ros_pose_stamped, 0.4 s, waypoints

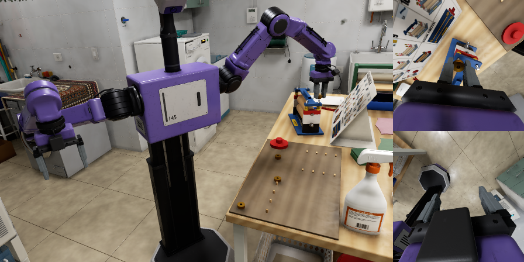R 259 -459 270, 0 0 -100, 0 -100 0, 94. L 203 694 211, 0 0 -100, -43 -90 0, 26. Base. Camera 1044 -433 661, -81 42 -42, 49 87 -9
right_pose: {position: {x: 0.2587, y: -0.4595, z: 0.2698}, orientation: {x: 1.000, y: 0.000, z: 0.000, w: 0.000}}
right_gripper: {position: 0.0940}
left_pose: {position: {x: 0.2027, y: 0.6942, z: 0.2110}, orientation: {x: -0.975, y: 0.223, z: 0.000, w: 0.001}}
left_gripper: {position: 0.0258}
base: {forward: 0.0000, left: 0.0000, turn_left: 0.000}

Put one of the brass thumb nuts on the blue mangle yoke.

right_pose: {position: {x: 0.2586, y: -0.4600, z: 0.2696}, orientation: {x: 1.000, y: 0.000, z: 0.000, w: 0.000}}
left_pose: {position: {x: 0.2025, y: 0.6937, z: 0.1929}, orientation: {x: -0.975, y: 0.223, z: 0.000, w: 0.002}}
left_gripper: {position: 0.0157}
